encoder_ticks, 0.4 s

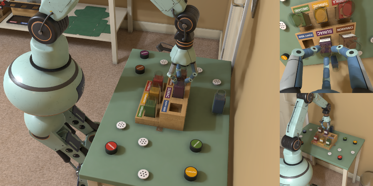R joints 15 25 99 3 49 -54, 473 -134 164, -1 0 -100, 80 60 -1, 32, tips 0 -25 146, 19 11 146, -21 12 146. Torso joints 275. Base. Camera 318 -1093 954, 0 74 -67, 100 0 0
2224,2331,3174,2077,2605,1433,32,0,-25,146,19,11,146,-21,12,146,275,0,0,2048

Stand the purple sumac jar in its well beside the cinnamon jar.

2224,2331,3173,2077,2605,1433,58,0,-38,146,33,19,146,-33,19,146,275,0,0,2048
